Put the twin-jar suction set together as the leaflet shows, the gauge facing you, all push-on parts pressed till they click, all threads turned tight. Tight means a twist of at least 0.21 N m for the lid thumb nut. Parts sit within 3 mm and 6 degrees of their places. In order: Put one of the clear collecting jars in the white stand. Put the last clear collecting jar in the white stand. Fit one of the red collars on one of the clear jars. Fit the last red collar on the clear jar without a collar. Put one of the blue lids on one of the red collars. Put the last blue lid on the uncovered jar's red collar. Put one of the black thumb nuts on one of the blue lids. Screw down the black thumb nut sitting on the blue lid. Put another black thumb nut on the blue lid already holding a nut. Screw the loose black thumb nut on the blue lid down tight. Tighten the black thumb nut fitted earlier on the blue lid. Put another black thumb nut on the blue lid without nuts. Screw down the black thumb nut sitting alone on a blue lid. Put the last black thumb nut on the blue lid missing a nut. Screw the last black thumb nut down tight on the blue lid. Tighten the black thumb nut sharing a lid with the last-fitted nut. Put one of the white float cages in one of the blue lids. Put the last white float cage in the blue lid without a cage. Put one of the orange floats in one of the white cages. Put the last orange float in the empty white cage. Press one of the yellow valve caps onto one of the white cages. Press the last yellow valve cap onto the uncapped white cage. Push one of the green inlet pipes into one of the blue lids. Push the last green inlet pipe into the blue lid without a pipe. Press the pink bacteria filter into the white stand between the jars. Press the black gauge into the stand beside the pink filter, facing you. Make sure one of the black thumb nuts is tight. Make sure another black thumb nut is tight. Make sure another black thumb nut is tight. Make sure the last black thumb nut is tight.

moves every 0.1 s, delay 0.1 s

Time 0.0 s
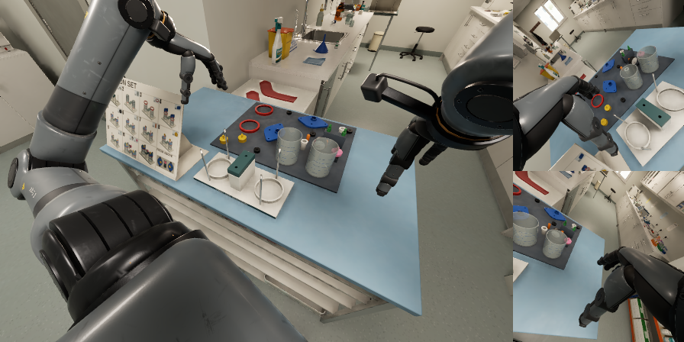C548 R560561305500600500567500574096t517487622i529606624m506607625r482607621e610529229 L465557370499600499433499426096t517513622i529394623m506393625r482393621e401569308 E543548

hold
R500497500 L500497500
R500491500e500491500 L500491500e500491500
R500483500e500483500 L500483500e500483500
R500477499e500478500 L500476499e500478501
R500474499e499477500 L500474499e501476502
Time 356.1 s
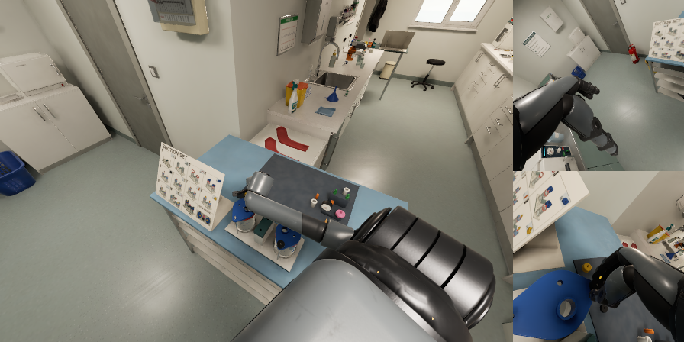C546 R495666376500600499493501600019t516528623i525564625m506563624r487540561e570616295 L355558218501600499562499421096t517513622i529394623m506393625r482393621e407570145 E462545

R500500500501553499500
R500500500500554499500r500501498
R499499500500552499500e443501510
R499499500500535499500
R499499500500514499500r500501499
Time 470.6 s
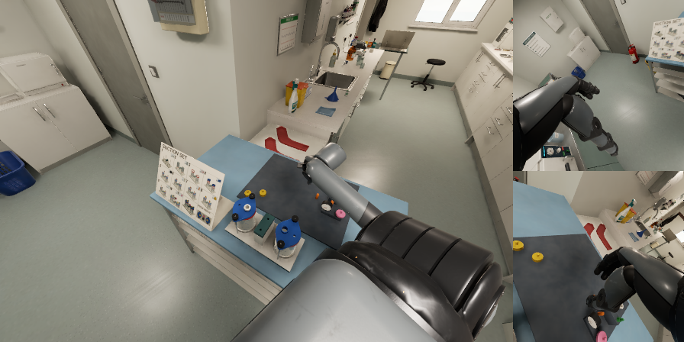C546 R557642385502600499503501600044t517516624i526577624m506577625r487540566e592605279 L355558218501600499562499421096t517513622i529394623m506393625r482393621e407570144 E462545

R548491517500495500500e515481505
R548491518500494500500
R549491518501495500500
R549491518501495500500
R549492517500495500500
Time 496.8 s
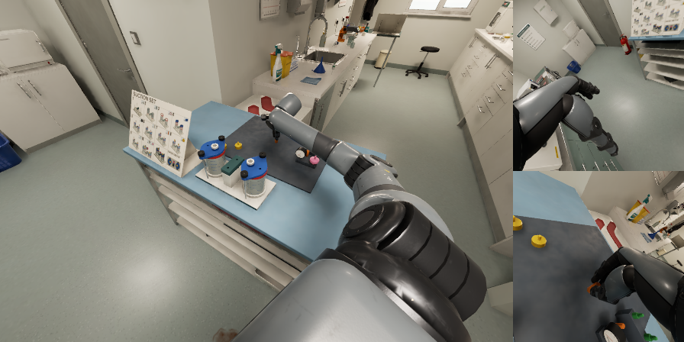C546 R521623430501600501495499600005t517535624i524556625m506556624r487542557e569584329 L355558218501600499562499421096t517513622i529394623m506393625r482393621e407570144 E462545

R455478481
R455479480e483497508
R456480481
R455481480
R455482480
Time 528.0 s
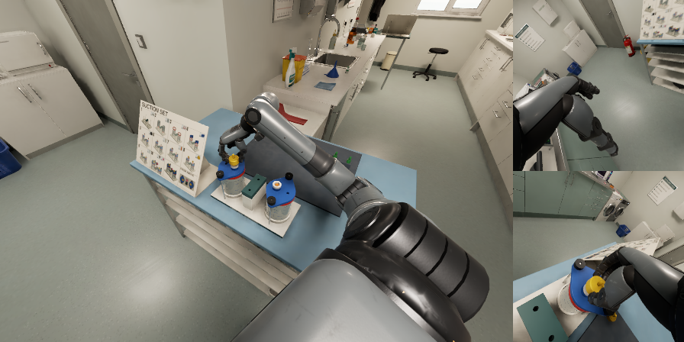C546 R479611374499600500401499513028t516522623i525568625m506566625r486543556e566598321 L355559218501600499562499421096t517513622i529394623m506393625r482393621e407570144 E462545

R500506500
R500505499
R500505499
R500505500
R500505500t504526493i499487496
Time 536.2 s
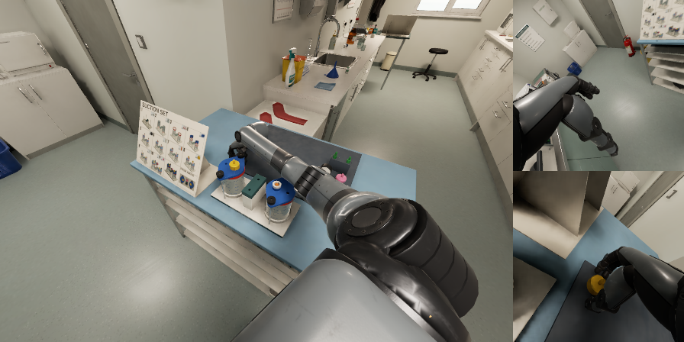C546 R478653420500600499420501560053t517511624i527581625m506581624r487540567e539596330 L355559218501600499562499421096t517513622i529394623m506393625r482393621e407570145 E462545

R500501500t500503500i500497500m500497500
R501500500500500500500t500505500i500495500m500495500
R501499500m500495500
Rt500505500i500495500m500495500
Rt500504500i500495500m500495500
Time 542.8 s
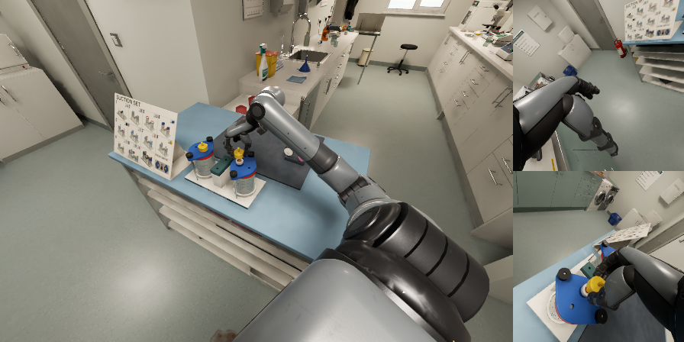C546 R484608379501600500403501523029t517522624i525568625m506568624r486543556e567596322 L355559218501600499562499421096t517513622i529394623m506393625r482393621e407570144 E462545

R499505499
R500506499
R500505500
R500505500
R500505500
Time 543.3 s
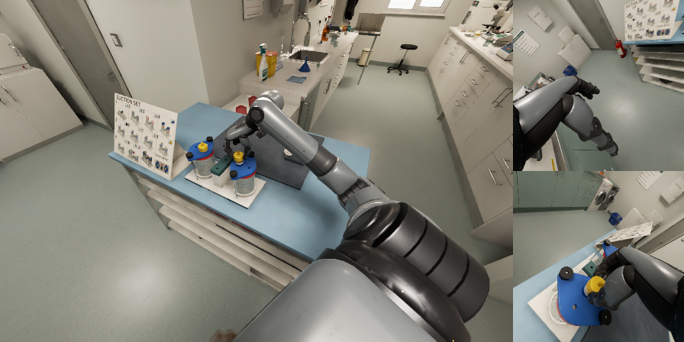C546 R483610379501600499403501523029t517522624i525568625m506568624r486543556e567597321 L355559218501600499562499421096t517513622i529394623m506393625r482393621e407570144 E462545

R501505500
R500505500
R500505500
R500505500
R500505500
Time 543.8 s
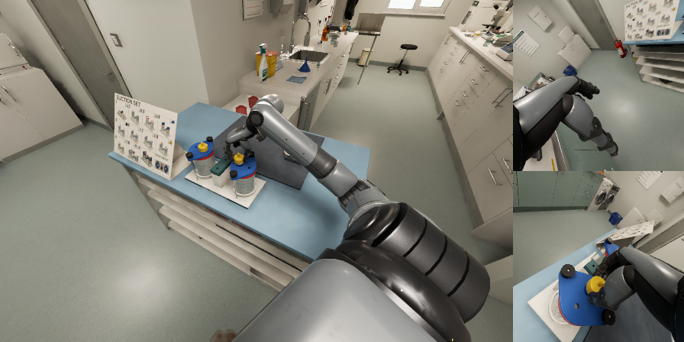C546 R483613379500600499403501523029t517522624i525568625m506568624r486543556e567598320 L355559218501600499562499421096t517513622i529394623m506393625r482393621e407570144 E462545

R500507500t502521495i499490498
R500500500t503524494i499488497m500488496
hold
hold
hold
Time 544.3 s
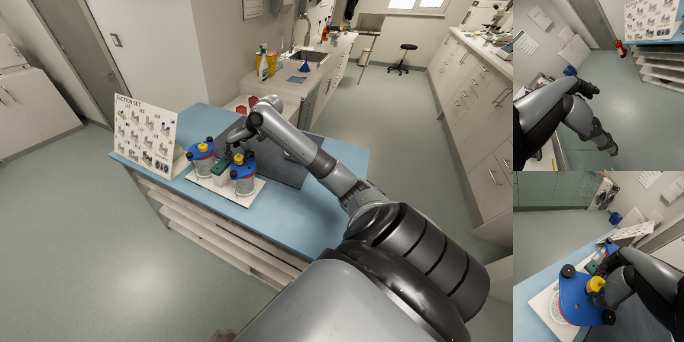C546 R483613379501600499403501523029t517523624i525568625m506568624r486543556e567598320 L355559218501600499562499421096t517513622i529394623m506393625r482393621e407570144 E462545

hold
hold
Rt502519495i499490497m500490496
R500499501
R501495500t502522494i499489497m500489496
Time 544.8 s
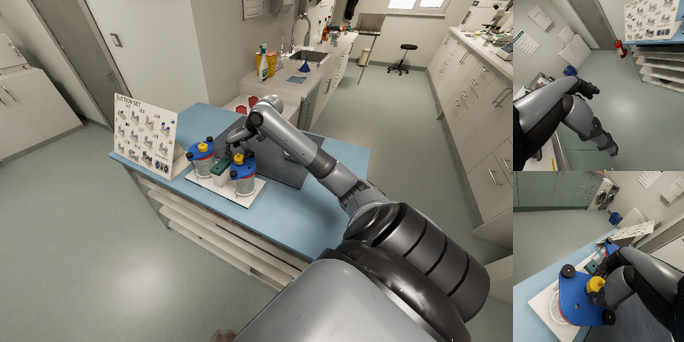C546 R483613379501600499403501523029t518523624i525568625m506568624r486543556e567598320 L355559218501600499562499421096t517513622i529394623m506393625r482393621e407570144 E462545

R501493500t502519496i499491498m500491497
R500495500
hold
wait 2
R500501500
R499503500499500500500
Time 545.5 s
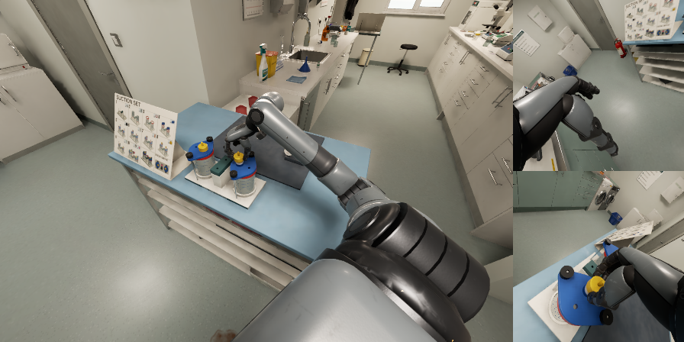C546 R483611379501600499403501523029t517522624i525568625m506568624r486543556e567598321 L355559218501600499562499421096t517513622i529394623m506393625r482393621e407570144 E462545

R499505500
R500505501
R500506500
R500505500
R500500500t501522494i499489497m500489496
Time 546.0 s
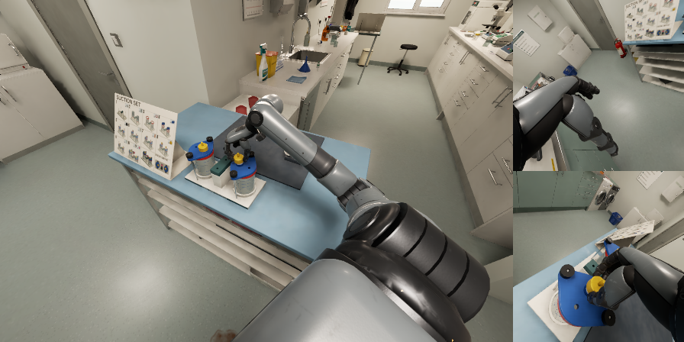C546 R483613379500600498403501523029t517522624i525568625m506568624r486543556e567598321 L355559218501600499562499421096t517513622i529394623m506393625r482393621e407570145 E462545

Rt502523494i499488497
hold
hold
hold
hold
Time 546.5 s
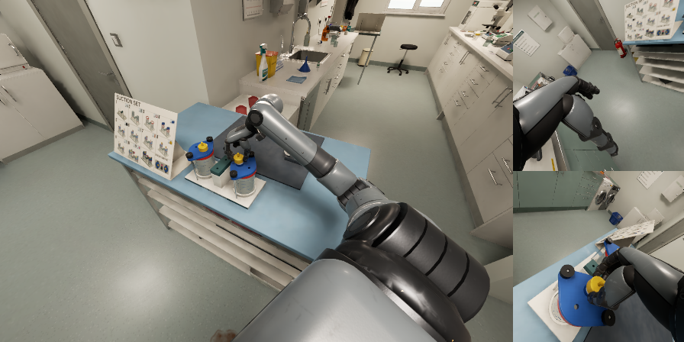C546 R483613379501600498403501523029t517522624i525568625m506568624r486543556e567598321 L355559218501600499562499421096t517513622i529394623m506393625r482393621e407570145 E462545

Rt502519495i499491497m500491497
R500502500
hold
R501503499t502521495i499490498m500490497
Rt502523494i499489497m500489496
R500504500t503526493i499487497m500487496
Rt503527492m500486495
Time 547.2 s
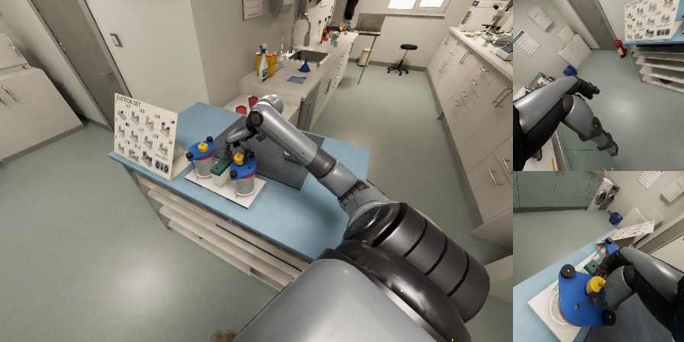C546 R483613379501600498403501523029t517523624i525568625m506569625r486543556e567598321 L355559218501600499562499421096t517513622i529394623m506393625r482393621e407570145 E462545

R500503500i499487496
R501502501
hold
R501502500
R500500499
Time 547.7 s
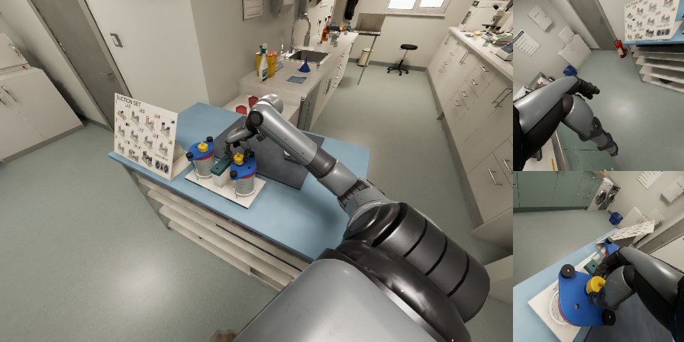C546 R483613379501600498403501523029t517523623i525568624m506568625r486543556e567598321 L355559218501600499562499421096t517513622i529394623m506393625r482393621e407570145 E462545

R500501499
R500501500
R499500501t504524493i499488497m500488495
R498501502t504526492i499487496m500486494
R499502501t503524494i499489497m500488496
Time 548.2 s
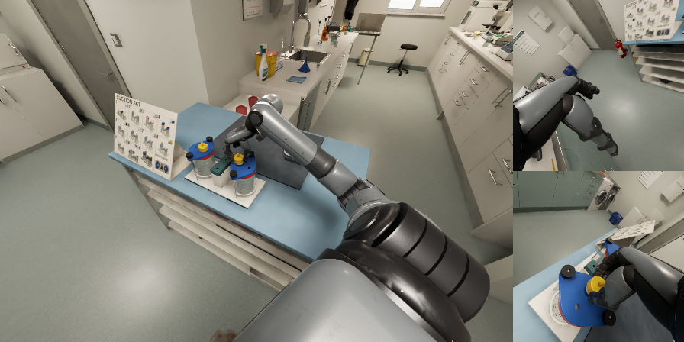C546 R483613379501600498403501523029t517523624i525568625m506568624r486543556e567598321 L355559218501600499562499421096t517513622i529394623m506393625r482393621e407570145 E462545

R500503499t502520495i499490498m500490497
Rt502523494i499489497m500489496
R501504500t503525492i499487496m500487495
Rt503526492
R500502501
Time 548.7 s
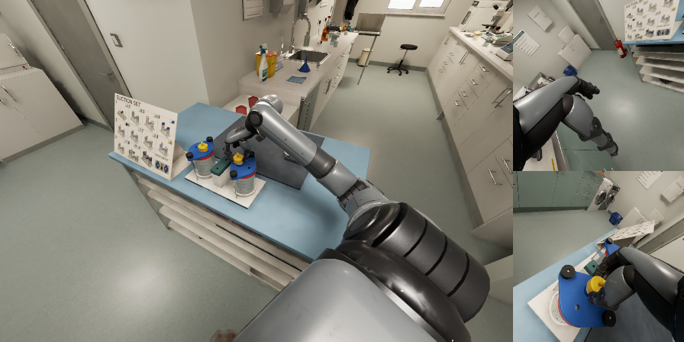C546 R483614379501600498403501523029t517523623i525568625m506568624r486543556e567598321 L355559218501600499562499421096t517513622i529394623m506393625r482393621e407570145 E462545

R501502501
hold
R501504500
hold
R501504500
R501504501
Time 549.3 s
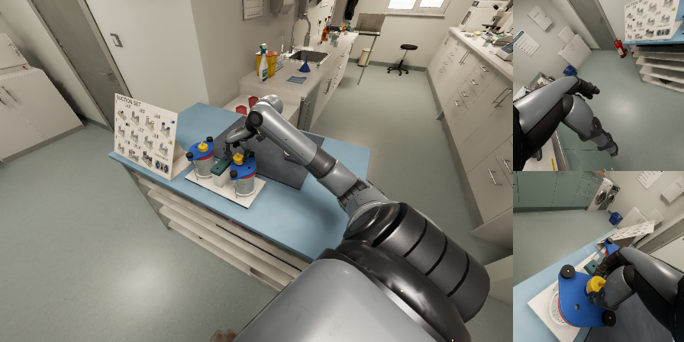C546 R483614379501600498403501523029t517523623i525568624m506568624r486543556e567598321 L355559218501600499562499421096t517513622i529394623m506393625r482393621e407570145 E462545

R502503501
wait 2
R501504500
hold
R501505500
R502504501
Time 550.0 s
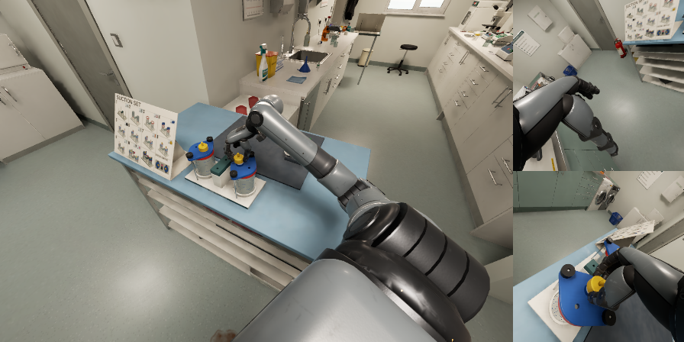C546 R483614379501600498403501523029t517523623i525568624m506569624r486543556e567598321 L355559218501600499562499421096t517513622i529394623m506393625r482393621e407570145 E462545

R502503500
R501503499
hold
R500504500
hold
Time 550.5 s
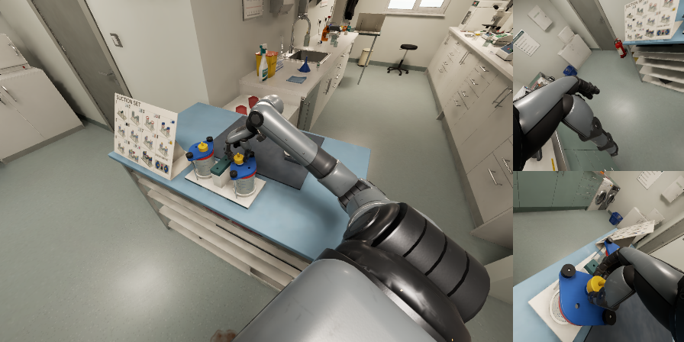C546 R483614379501600498403501523029t517523623i525568624m506569624r486543556e567598321 L355559218501600499562499421096t517513622i529394623m506393625r482393621e407570145 E462545

R501504500
R501503499
R501503500
hold
R500504500
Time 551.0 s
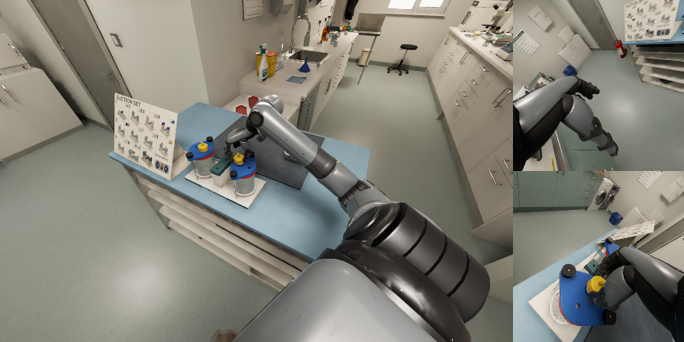C546 R483614379501600498403501523029t517523623i525568624m506569624r486543556e567598321 L355559218501600499562499421096t517513622i529394623m506393625r482393621e407570145 E462545

hold
hold
hold
R500502499
hold
R500503500
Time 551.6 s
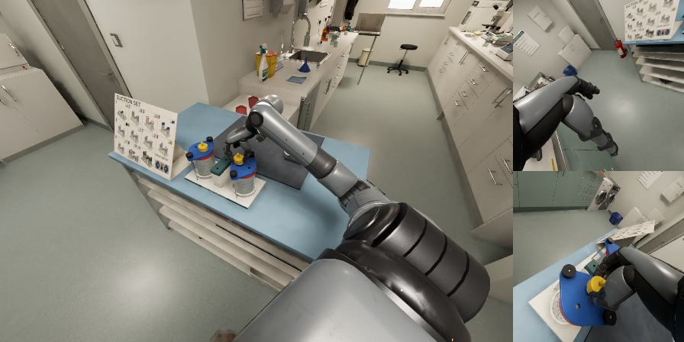C546 R483614379501600498403501523029t517523623i525568624m506569624r486543556e567598321 L355559218501600499562499421096t517513622i529394623m506393625r482393621e407570145 E462545

R500504500
hold
R500505500
R500504500
R499503500
hold
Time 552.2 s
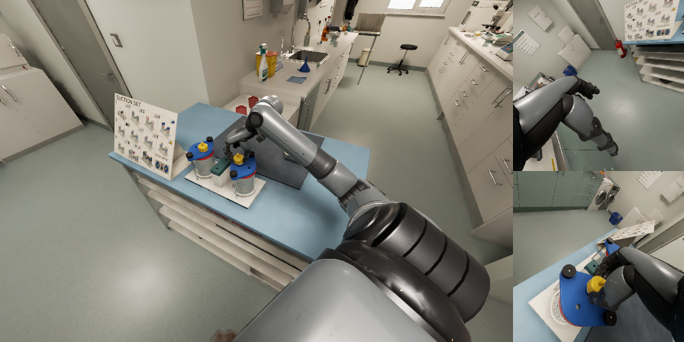C546 R483614379501600498403501523029t517523623i525568624m506569624r486543556e567598321 L355559218501600499562499421096t517513622i529394623m506393625r482393621e407570145 E462545

hold
R500504500
Rm500486495
hold
R499503501
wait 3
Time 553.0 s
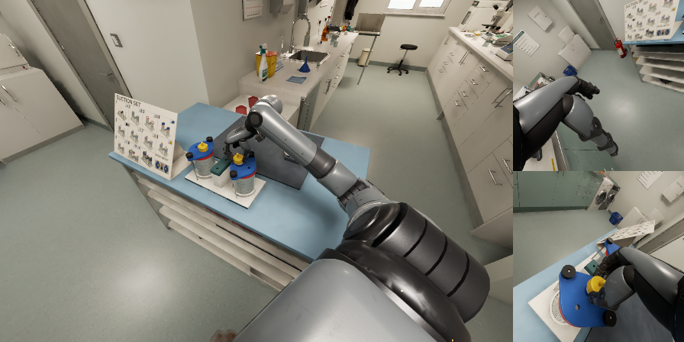C546 R483614379501600498403501523029t517523623i525568624m506568624r486543556e567598321 L355559218501600499562499421096t517513622i529394623m506393625r482393621e407570145 E462545

R500504500
R500505500
hold
R499503502
hold
R500504501
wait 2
R500505500
R500504501
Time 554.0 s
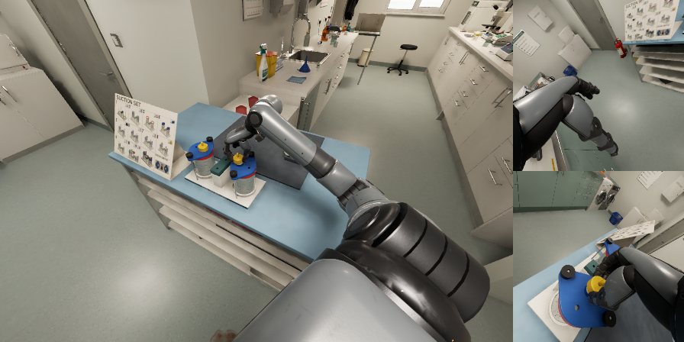C546 R483614379501600498403501523029t517523623i525568624m506568624r486543556e567598321 L355559218501600499562499421096t517513622i529394623m506393625r482393621e407570145 E462545

R500503502
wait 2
R501504501
hold
R500505501
R501504502
R502503503
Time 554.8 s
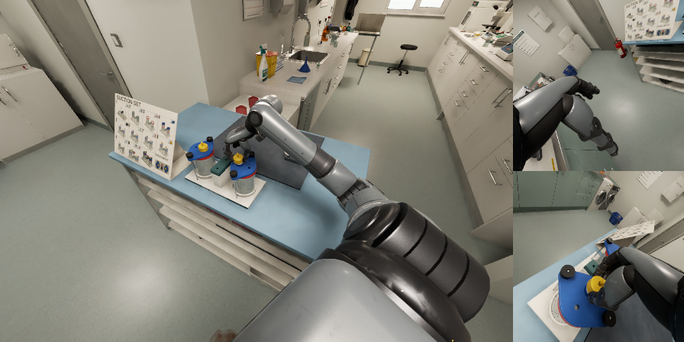C546 R483614379501600498403501523029t518523623i525568624m506568624r486543556e567598321 L355559218501600499562499421096t517513622i529394623m506393625r482393621e407570145 E462545

R501503502
R500504500
hold
R500505500
R501505501
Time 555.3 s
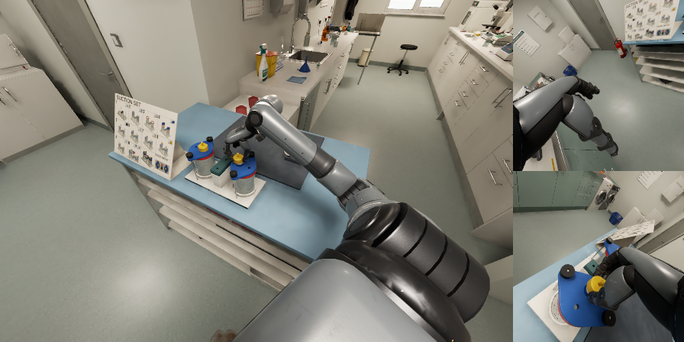C546 R483614379501600498403501523029t518523623i525568624m506568624r486543556e567598321 L355559218501600499562499421096t517513622i529394623m506393625r482393621e407570145 E462545

R501504502
R501503501
hold
R501504500
R501504500t501525493m500486494
R501505500
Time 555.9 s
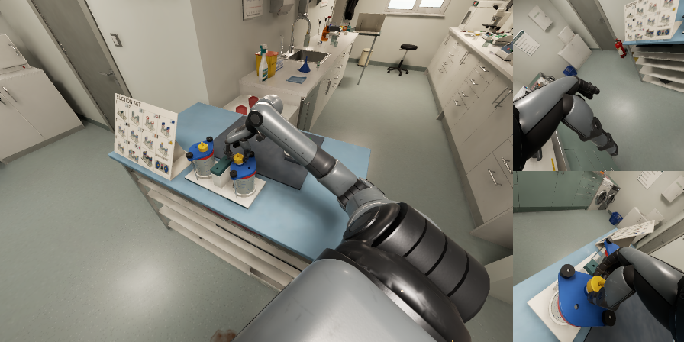C546 R483614379501600498403501523028t518523623i525568624m506568624r486543556e567598321 L355559218501600499562499421096t517513622i529394623m506393625r482393621e407570145 E462545

R501504501
R503503501
R502503501
hold
R500504501
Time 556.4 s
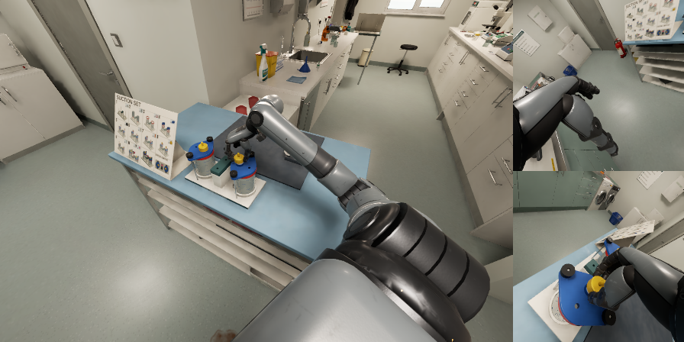C546 R483614379501600498403501523029t517523623i525568624m506568624r486543556e567598321 L355559218501600499562499421096t517513622i529394623m506393625r482393621e407570145 E462545

hold
R501505501
R501504501
R502503501
R502503501
